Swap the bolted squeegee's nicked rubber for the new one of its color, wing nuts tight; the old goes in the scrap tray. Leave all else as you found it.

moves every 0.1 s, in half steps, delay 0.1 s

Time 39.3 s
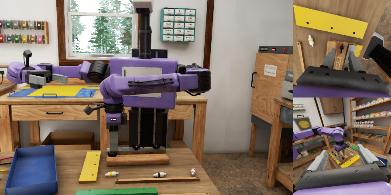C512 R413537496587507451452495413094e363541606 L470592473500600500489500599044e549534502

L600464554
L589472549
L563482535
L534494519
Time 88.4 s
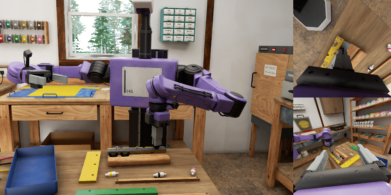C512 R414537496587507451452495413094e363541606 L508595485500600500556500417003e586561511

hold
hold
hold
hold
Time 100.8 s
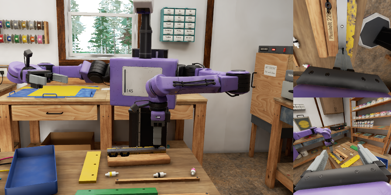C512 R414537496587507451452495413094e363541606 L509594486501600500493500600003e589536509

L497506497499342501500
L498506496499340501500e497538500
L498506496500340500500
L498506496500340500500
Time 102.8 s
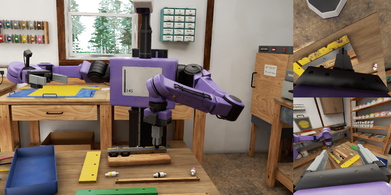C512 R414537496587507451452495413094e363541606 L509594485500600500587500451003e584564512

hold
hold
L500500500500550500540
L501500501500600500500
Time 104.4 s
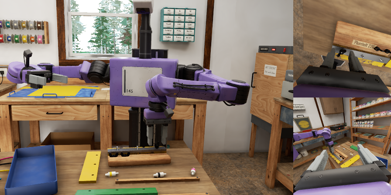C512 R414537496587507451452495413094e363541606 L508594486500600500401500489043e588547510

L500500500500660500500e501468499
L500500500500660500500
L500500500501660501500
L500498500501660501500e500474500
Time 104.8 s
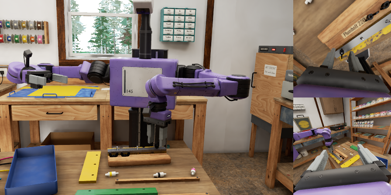C512 R414537496587507451452495413094e363541606 L508594486500600500430500571043e589541509

L500498500500660500500
L501500501500660500500
L500500500500660500500
L500500500500660500500e497478500
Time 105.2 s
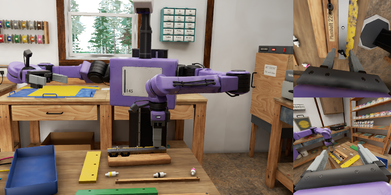C512 R414537496587507451452495413094e363541606 L508594486500600500512500599043e589536509

L500500500500660500500
L500500500500660500500
L500500500500660500500
L500498500500660500500
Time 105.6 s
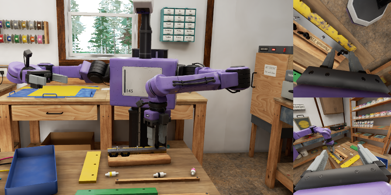C512 R414537496587507451452495413094e363541606 L508594486500600500585500553043e589532510

L500498500500660500500e500478503
L500500500500652500500
L501500501500610500500
L501500499500562500500
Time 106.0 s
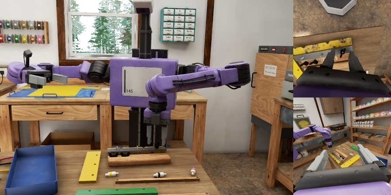C512 R413537496587507451452495413094e363541606 L508594486500600500595500469043e588528510

hold
hold
hold
hold
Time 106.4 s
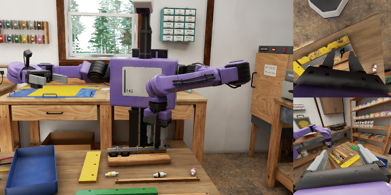C512 R414537496587507451452495413094e363541606 L508594486500600500588500452043e588527510

L501500501500492500460
L501500501500478500460
L500500500500442500461
L500500500500406500500
L500500500500378500500e504522498
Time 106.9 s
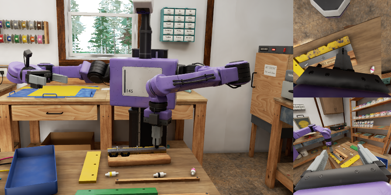C512 R414537496587507451452495413094e363541606 L509594486500600500593500463004e588528510

L499500501500366500500
L499500501500360500500
L499500501500360500500
L500500500500360500500
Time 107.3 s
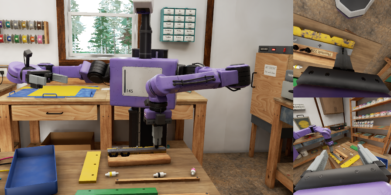C512 R414537496587507451452495413094e363541606 L509594486500600500595500532003e588531510

L499500499500360500500e506526500
L499500499500358500500
L499500499499358501500
L499500499499360501500
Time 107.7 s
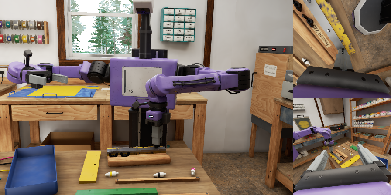C512 R414537496587507451452495413094e363541606 L509594486501600500544500590003e589534509

L500500500499360501500
L500500500500360500500e501528499
L500500500500360500500
L500500500500360500500
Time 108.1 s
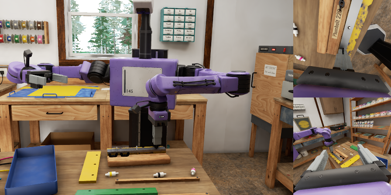C512 R414537496587507451452495413094e363541606 L508594486500600500467500595003e589538510

L500498500500366500500
L500486500500404500500
L500472497500450500500
L504468490500502500500
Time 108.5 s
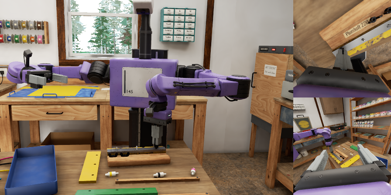C512 R413537496587507451452495413094e363542606 L508593486500600500413500549003e589542510

L509474481500542500500
L516484471500580500500e506482503
L520494464500604500500
L522506463500614500500
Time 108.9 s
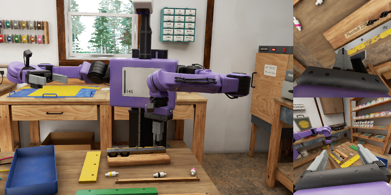C512 R413537496587507451452495413094e363541606 L509589483500600500420500560003e589539510

L519516468500610500500
L512522478499592501500
L507526490499568501500
L504522496499540501500
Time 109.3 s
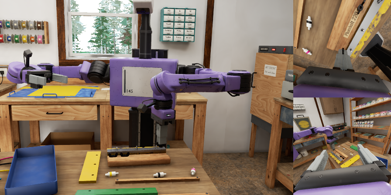C512 R414537496587507451452495413094e363541606 L512591478500600500468500595003e590536510

L501516499500520500500
L500510500
hold
hold
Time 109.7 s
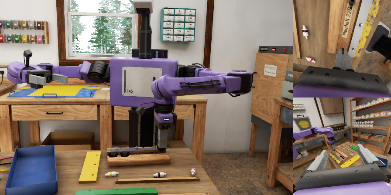C512 R414537496587507451452495413094e363541606 L513594477500600500485500599003e590537510

hold
hold
L500508500
L501516501500498500500
L501524501
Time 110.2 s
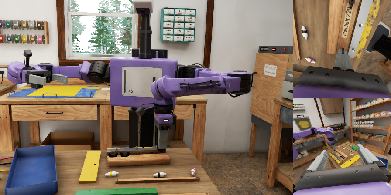C512 R414537496587507451452495413094e363541606 L513595477500600500486500599003e590537510

L501524501
hold
L500508500
hold
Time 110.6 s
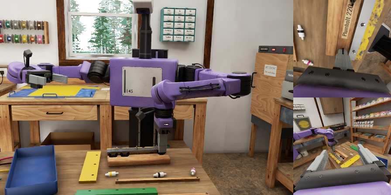C512 R414537496587507451452495413094e363541606 L513598478500600500485500599003e590539510

hold
hold
L500500500500500500515
hold
hold
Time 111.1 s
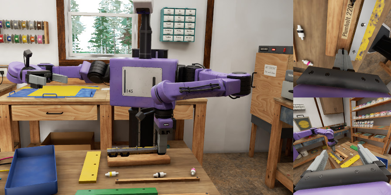C512 R414537496587507451452495413094e363541606 L513598478500600500485500599018e590539510

hold
L500488500
L499466501499500501500
L485452505498500514528
L461452510492500537500
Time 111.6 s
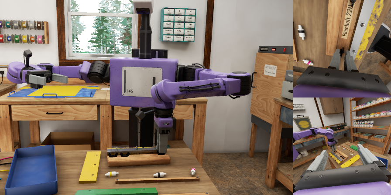C512 R414537496587507451452495413094e363541606 L513597478500600500485500599018e590538510

L431462517489500567500e552552535
L407470522484500592500e572578555
L404474522484500598500e571584562
L418476519485500585500e555570555
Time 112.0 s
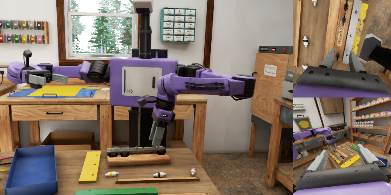C512 R413537496587507451452495413094e363541606 L503590480471595495485500599046e597543515

L444482513489500561500
L468494508494500536500
hold
L496504502
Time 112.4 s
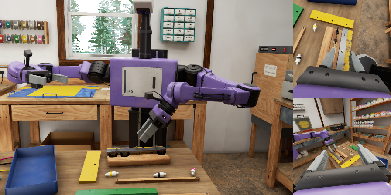C512 R414537496587507451452495413094e363541606 L493587483437577490485501599046e604552522

hold
hold
hold
L487522499500498500494
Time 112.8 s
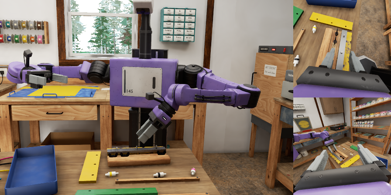C512 R414537496587507451452495413094e363541606 L492588483435575490485500599046e605553522

L474542498
L469556498
L473554496
L484538499
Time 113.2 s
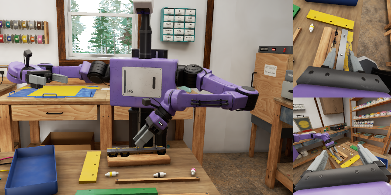C512 R414537496587507451452495413094e363541606 L489594483435575490484500599040e603555521

L493522499
hold
hold
L500500500
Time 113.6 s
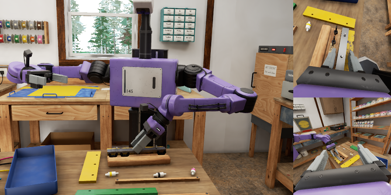C512 R414537496587507451452495413094e363541606 L487598482435575490484500599040e601557520

L500498500500500500460
hold
hold
hold
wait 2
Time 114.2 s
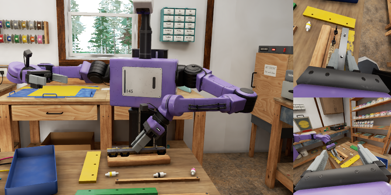C512 R414537496587507451452495413094e363541606 L487598482435575490484500599025e601557520

L500480500
L501462499
L501448493
L504448482
L510460449
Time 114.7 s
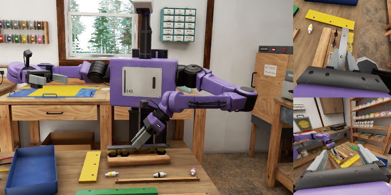C512 R414537496587507451452495413094e363541606 L487594482435575490484500599025e601555519

L513478419e480498484
L516500408
L515516418
L511532445
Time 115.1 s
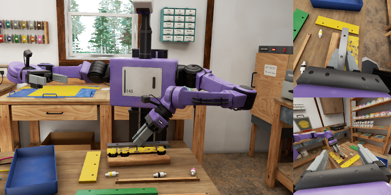C512 R414537496587507451452495413094e363541606 L489589472435575490485500599025e598554517

L506540470
L504536490
L503524497
hold
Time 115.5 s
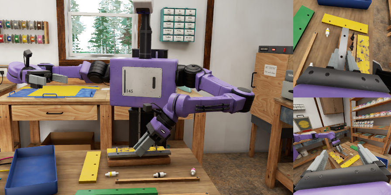C512 R414537496587507451452495413094e363541606 L490594465435575490484500599025e596556516

hold
hold
L500500500
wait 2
L500500500500500500513
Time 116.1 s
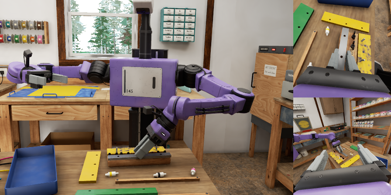C512 R414537496587507451452495413094e363541606 L490596465435575490484500599025e596557516

hold
hold
hold
L503488503
L510466504
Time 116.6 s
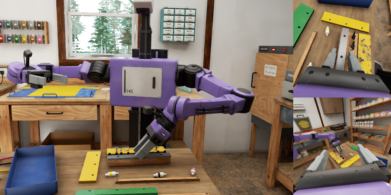C512 R414537496587507451452495413094e363541606 L490596464435575490484500599038e596557516

L515452514500500500531
L514452532
L507466559
L501482592500500503500
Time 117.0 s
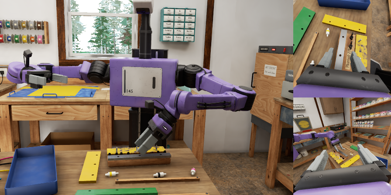C512 R414537496587507451452495413094e363541606 L492590466435575489484500599069e599554517

L497496605
L495502598
L496504568e517506519
L497506538
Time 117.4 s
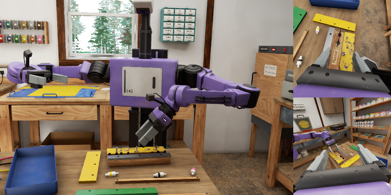C512 R414537496587507451452495413094e363541606 L492588481434574489484500599069e605553522

L499508516
hold
hold
hold
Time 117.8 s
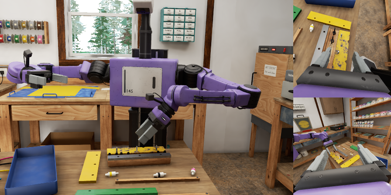C512 R414537496587507451452495413094e363541606 L492589486434574489484500599069e606554523

hold
L487522499500502500494
L476544499
L472558498
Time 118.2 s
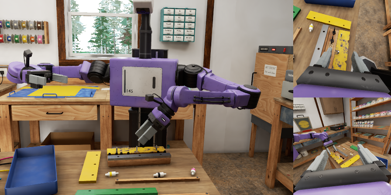C512 R414537496587507451452495413094e363541606 L491591486434574490485500599063e606554523

L474556498
L484538499
L492520500
hold
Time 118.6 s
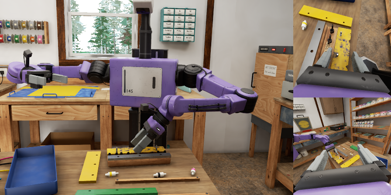C512 R413537496587507451452495413094e363541606 L487599486434574490485500599063e602558521

hold
hold
L500500500500500500460
L500500500500500500460
L500500500500500500460
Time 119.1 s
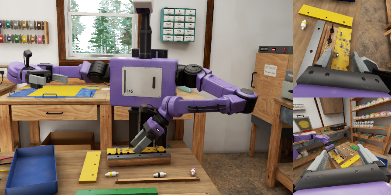C512 R413537496587507451452495413094e363541606 L487599486434574490485500599058e602558521

L500500500500500500490
L500500500500500500490
L500500500500500500490
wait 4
L500480500
L500460500
L500436500
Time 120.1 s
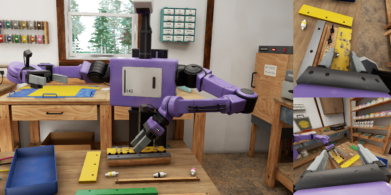C512 R414537496587507451452495413094e363541606 L487599486434574491485499599051e602558521

L500422500
L501410501
L501406501e500470492
L500416500e496476490
